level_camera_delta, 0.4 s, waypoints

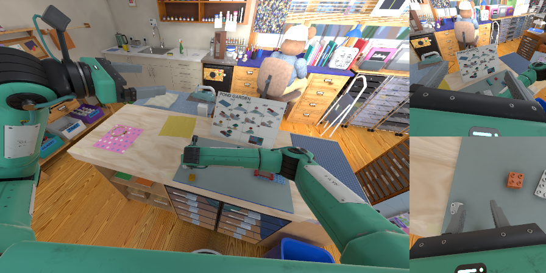R -58 625 445, -4 86 51, 100 -1 9, 48. L -145 145 356, 69 26 68, 66 17 -73, 110. Base. Camera 696, 0 70 71, 100 0 0

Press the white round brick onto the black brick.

R446516503501494500500 L500500500500500500500 B500500500
